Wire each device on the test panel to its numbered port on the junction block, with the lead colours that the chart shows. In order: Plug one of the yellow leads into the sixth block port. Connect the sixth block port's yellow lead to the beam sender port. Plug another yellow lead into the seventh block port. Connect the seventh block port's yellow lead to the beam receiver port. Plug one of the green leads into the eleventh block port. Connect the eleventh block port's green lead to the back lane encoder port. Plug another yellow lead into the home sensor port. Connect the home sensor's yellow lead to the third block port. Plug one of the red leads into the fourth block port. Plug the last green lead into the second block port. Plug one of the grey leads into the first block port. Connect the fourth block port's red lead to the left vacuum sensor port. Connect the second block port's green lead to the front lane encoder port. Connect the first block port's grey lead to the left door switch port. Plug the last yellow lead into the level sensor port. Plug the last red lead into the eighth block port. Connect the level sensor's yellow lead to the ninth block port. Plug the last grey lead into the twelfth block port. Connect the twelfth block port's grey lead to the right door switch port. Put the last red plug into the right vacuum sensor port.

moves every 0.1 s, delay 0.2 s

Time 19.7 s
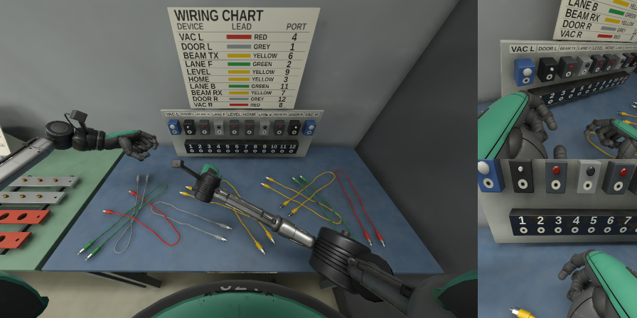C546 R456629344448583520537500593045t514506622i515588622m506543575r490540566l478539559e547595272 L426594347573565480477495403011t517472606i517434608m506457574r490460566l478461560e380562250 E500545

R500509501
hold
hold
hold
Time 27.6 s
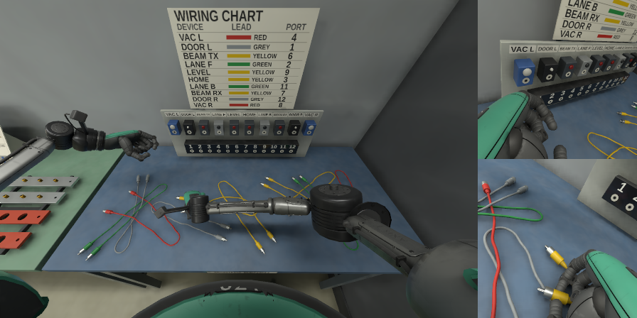C546 R449649321474596492471500596003t518534605i518559609m506545562r490543556l478542551e550579290 L426594347573565480477495403011t517472606i517434608m506457574r490460566l478461560e380563250 E500545

Rt500495502i500502499
R501500500t499492503i499508499m500499505r500500503l500500502
R501494500500500500500t498491504i499508500m500498507r500499504l501498505
R505487501499500505500t498492503i499505500m500498507r500497504l501499503
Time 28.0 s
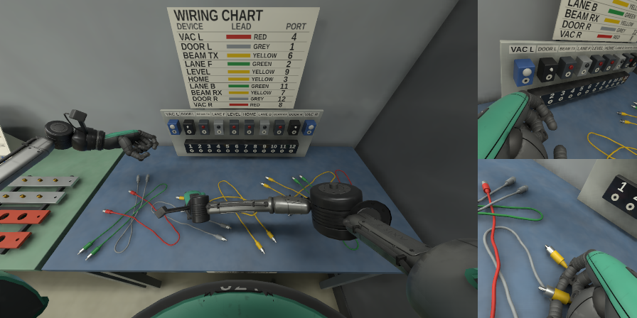C546 R449649321474596492471500596006t519532604i518561608m506545563r490542556l478541551e551579290 L426594347573565480477495403011t517472606i517434608m506457574r490460566l478461560e380562250 E500545

R513480503497500512500t499497501i500500501m500500506r500499505l501499505
R519476504495500518500t500503499i500499500m500501505r500499505l501499504
R522475504493500522500i500499500r500501503l501499504e548497495
R517482503495500517500r500500502
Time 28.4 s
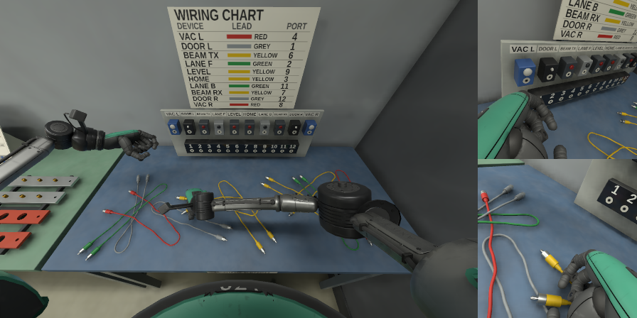C546 R452643322464593489471500596016t517524607i517567608m506543572r490540563l478540557e562578290 L426594347573565480477495403011t517472606i517434608m506457574r490460566l478461560e380562250 E500545

R508491502498500509500
R501498499t500501500
hold
hold
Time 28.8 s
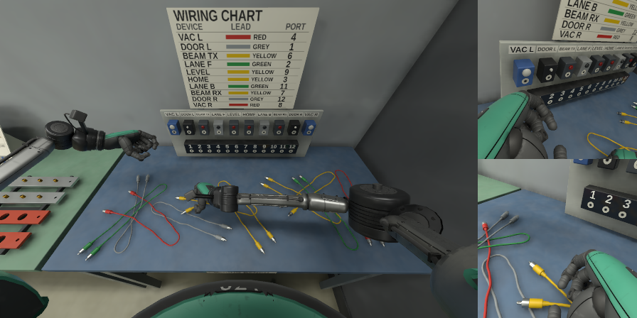C546 R457637322447583484471499596012t517528606i517566608m506544574r490540565l479539560e571578288 L426594347573565480477495403011t517472606i517434608m506457574r490460566l478461560e380563250 E500545

R495505499499495500500
R486512497499488500500
R479516495500483500500
R477517495500482499500
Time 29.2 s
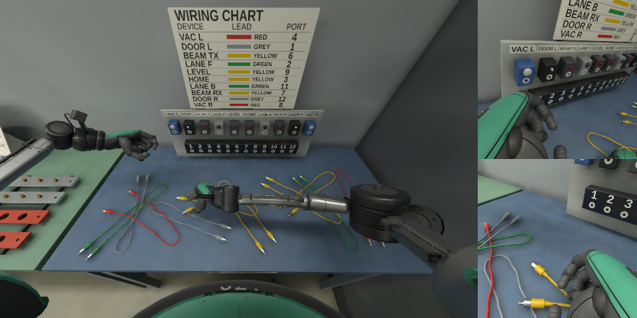C546 R455638322447583481466500594012t517528606i517566608m506544574r490540566l479539560e568577290 L426594347573565480477495403011t517472606i517434608m506457574r490460566l478461560e380562250 E500545

R482515497500486499500
R490513499500492500500
R497513499500496500500e489496503
R500512499e493500500
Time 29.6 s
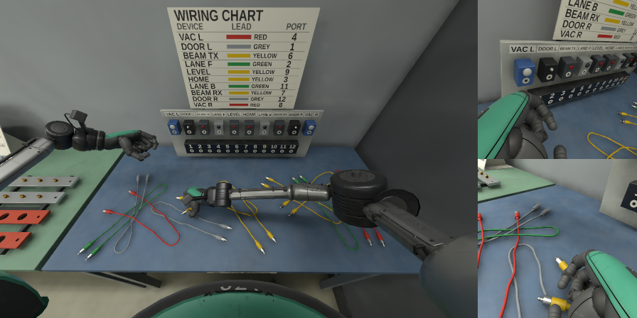C546 R448645319453583470447500585012t517528606i517566608m506544574r490540566l479539560e559572294 L426594347573565480477495403011t517472606i517434608m506457574r490460566l478461560e380562250 E500545

R501508500e496502499
Re499502498
R500504500500500500500m500500501r500500501
Rt500502501i500496500
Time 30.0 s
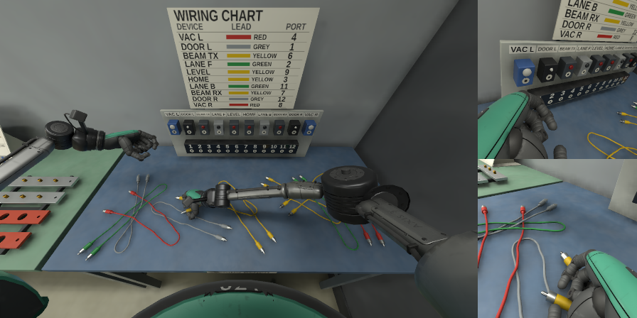C546 R447648320454583469445500583012t517528606i517566608m506544574r490540566l479539560e556572295 L426594347573565480477495403011t517472606i517434608m506457574r490460566l478461560e380562250 E500545

Rt500504501i501495500
Ri501495500
Rt500501501i501495500
Rt499498500i500495500
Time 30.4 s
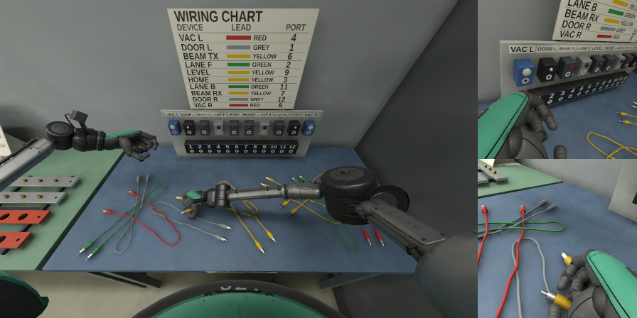C546 R447649320454583470444500583008t518530606i518562608m506544574r490540566l479539560e556572295 L426594347573565480477495403011t517472606i517434608m506457574r490460566l478461560e380563251 E500545

Ri500495500
R500504499i500495500
Ri501495500
R501504499t500504499i501496497m500500499r500500499
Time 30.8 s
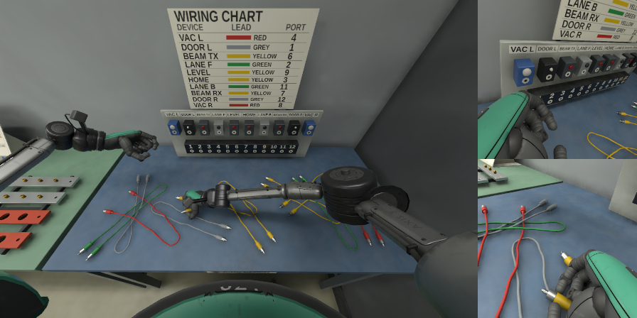C546 R447649320454583470445500583006t518529606i518557608m506544574r490540566l479539559e556572294 L426595347573565480477495403011t517472606i517434608m506457574r490460566l478461560e380563250 E500545

Rt500512496i502490493m500500497r500500497l500500498
Rt501519492i503484488l500500497
Rt501518491i504483488m500500497r500500497l501500497
Rt501518491i504482488m500500497r500500497l501501497
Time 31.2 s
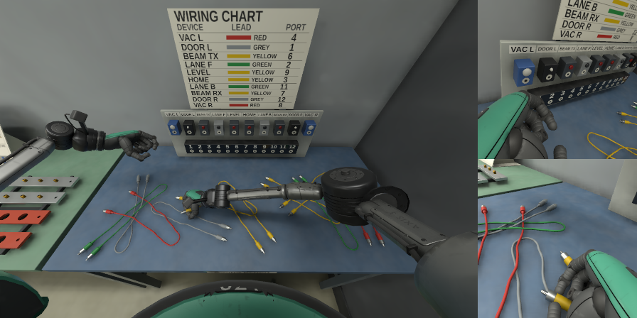C546 R447649320454583470445499583002t519532606i519555608m506544572r490540565l479539558e556572294 L426594347573565480477495403011t517472606i517434608m506457574r490460566l478461560e380563250 E500545

Rm500500497r500500497
Rm500500497r500500497l500500498
Ri504481487m500500497r500500497l500500498
R500503499
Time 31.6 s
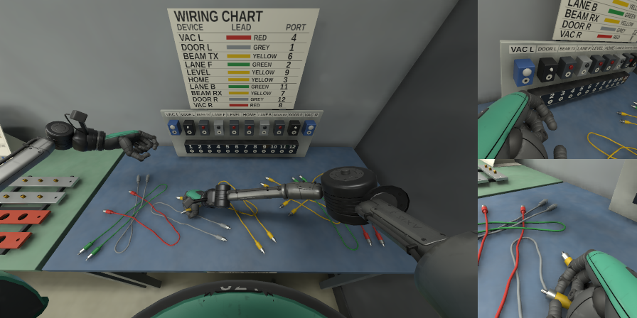C546 R447649320454583470444499583001t519534606i519556608m506544569r490540561l479540555e556572294 L426594347573565480477495403011t517472606i517434608m506457574r490460566l478461560e380563250 E500545

R500499499m500500497r500501497l500501498
R500494499
R500486500
R500479500t501518490i504480487m500501498r500501499l500501499
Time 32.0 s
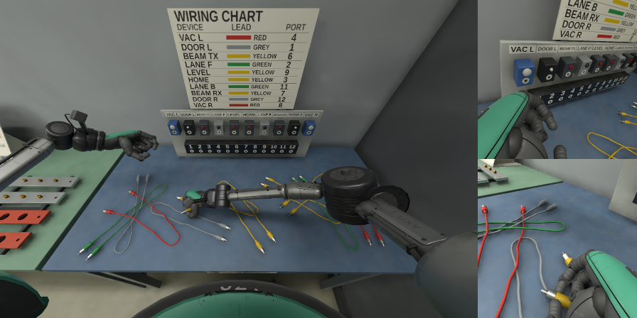C546 R447648319454583469444500583001t519534606i519556609m506544565r490541558l479540552e557572294 L426595347573565480477495403011t517472606i517434608m506457574r490460566l478461560e380563250 E500545

R500473500
R500473500e507485508
R500482500i504480486r500501499e504489506
Re502495502
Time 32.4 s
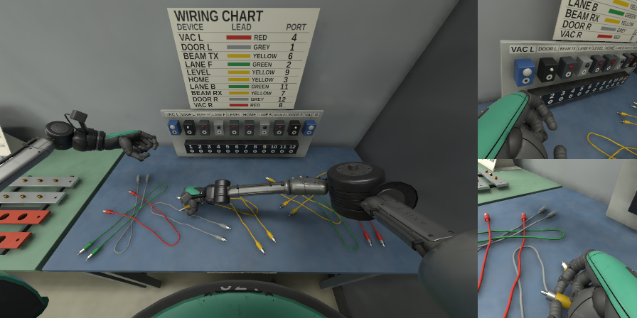C546 R447639319454583469445500583002t517534606i519556609m506545563r490542557l478541551e560567297 L426594347573565480477495403011t517472606i517434608m506457574r490460566l478461560e380563250 E500545

hold
hold
R512493501498511499500
R524485504496522497500
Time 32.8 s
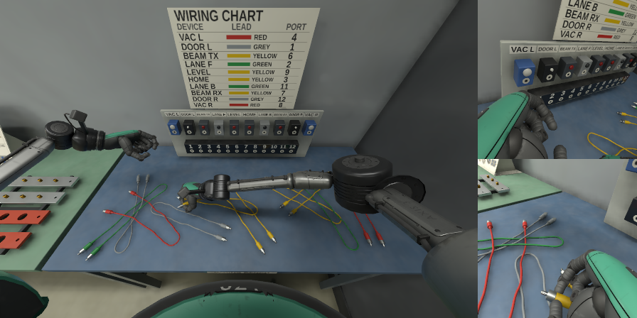C546 R447636319454583469445500583002t517534606i519556609m506545563r490542556l478541551e561566297 L426594347573565480477495403011t517472606i517434608m506457574r490460566l478461560e380563250 E500545

R532482506495527497500
R532481506495527497500e523507491
R531482506495527497500e519503493
R528482506495526498500e515502494
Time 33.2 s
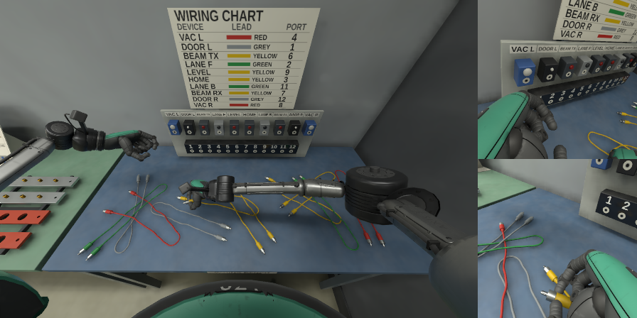C546 R456631322449583479471507595002t517534606i519556609m506545563r490542556l478541551e572572292 L426594347573565480477495403011t517472606i517434608m506457574r490460566l478461560e380563250 E500545

R518489503496517499500
R507496501
hold
hold
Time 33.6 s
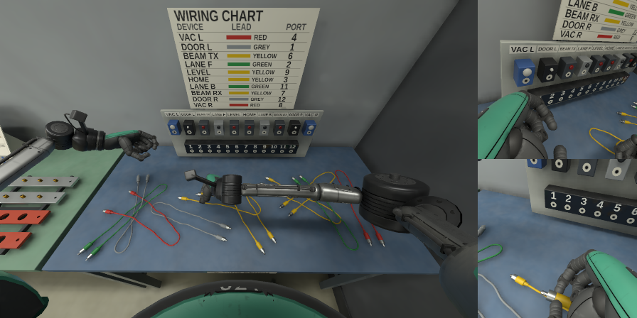C546 R466625324446583489500513599002t517534606i519556609m506545563r490542556l478541551e576572291 L426594347573565480477495403011t517472606i517434608m506457574r490460566l478461560e380563250 E500545

hold
B501500502
B501505512
B502512529
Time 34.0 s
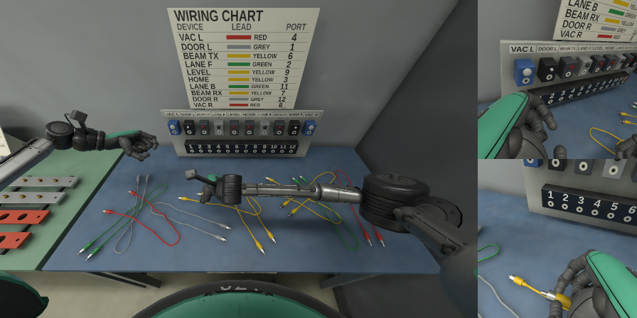C546 R466625324446584489500513599002t517534606i519556609m506545563r490542556l478541551e576572291 L426594347573565480477495403011t517472606i517434608m506457574r490460566l478461560e380563250 E500545

B502518544
B503520550
B502518543
B501511527
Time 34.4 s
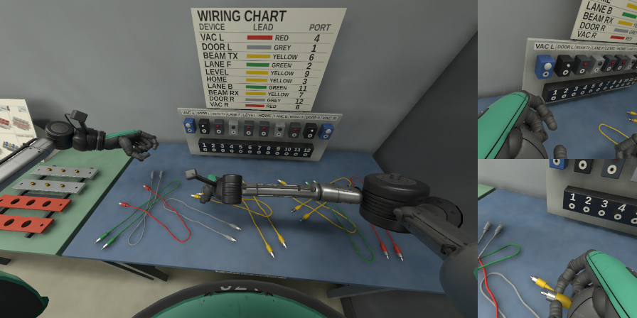C546 R466625324446584489500513599002t517534606i519556609m506545563r490542556l478541551e576572290 L426595347573565479477495403011t517472606i517434608m506457574r490460566l478461560e380563250 E500545

hold
hold
hold
hold
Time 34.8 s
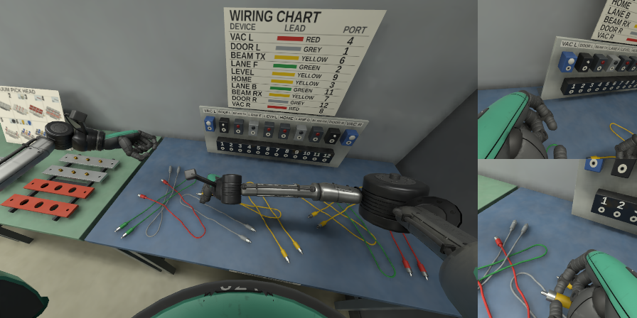C546 R466625324447584489500513599002t517534606i519556609m506545563r490542556l478541551e576572291 L426594347573565480477495403011t517472606i517434608m506457574r490460566l478461560e380563250 E500545

hold
hold
hold
hold
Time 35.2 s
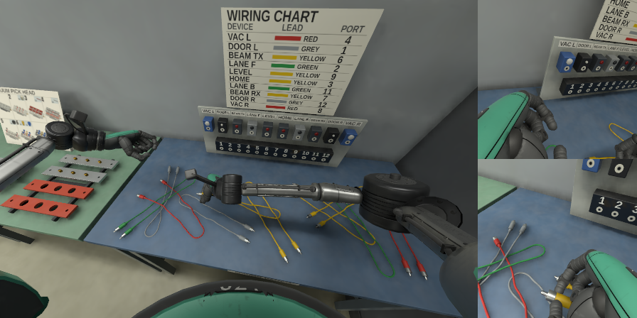C546 R466625324447584489500513599002t517534606i519556609m506545563r490542556l478541551e576572291 L426595347573565480477495403011t517472606i517434608m506457574r490460566l478461560e381563250 E500545

Rt503518489
hold
hold
hold
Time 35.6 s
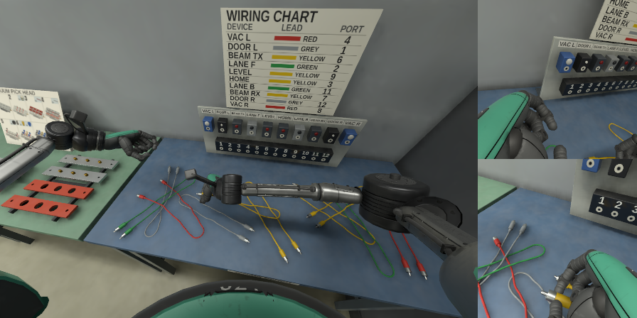C546 R466625324446584489500513599002t518534606i519556609m506545563r490542556l478541551e575572291 L426594347573565480477495403011t517472606i517434608m506457574r490460566l478461560e380563250 E500545

R513500507498511500500
R526500514495522500500
R533501517494527500500
R532501517494527500500e506503495
